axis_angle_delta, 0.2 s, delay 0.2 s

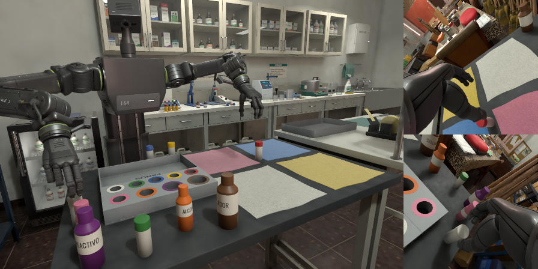R 515 -327 99, 0 0 -100, 100 0 0, 42, tips 13 12 104, 20 66 105, 5 66 105, -9 34 56, -18 33 50. L 513 266 196, 0 0 -100, -100 0 0, 60, tips 13 -4 105, 20 -76 106, 5 -76 105, -8 -34 56, -18 -33 50. Base. Camera 1075 -366 327, -78 57 -23, 60 80 -4

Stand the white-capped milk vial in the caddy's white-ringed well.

right position: 0.0 0.0 -1.9; gripper: 4.2; thumb: 0.0 0.0 0.0; index: 0.0 0.0 0.0; middle: 0.0 0.0 0.0; ring: 0.0 0.0 0.0; little: 0.0 0.0 0.0
left position: -1.5 5.8 -1.1; rotation: 0.83 0.40 0.40 0.2; gripper: 6.0; thumb: 0.0 0.0 0.0; index: 0.0 0.0 0.0; middle: 0.0 0.0 0.0; ring: 0.0 0.0 0.0; little: 0.0 0.0 0.0
